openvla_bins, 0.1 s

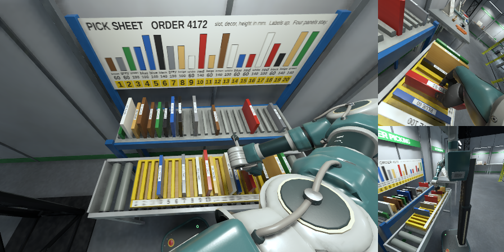R 290 211 691, 1 55 83, 100 -5 2, 3, tips 15 36 124, 15 61 125, 7 45 62, -10 42 56, -22 42 51. Base. Head -26 52. Camera 1578, 0 -61 -79

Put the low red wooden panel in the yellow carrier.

128 132 129 128 128 128 0 128 128 128 128 128 128 128 128 128 128 128 128 128 128 128 128 128 128 128 128
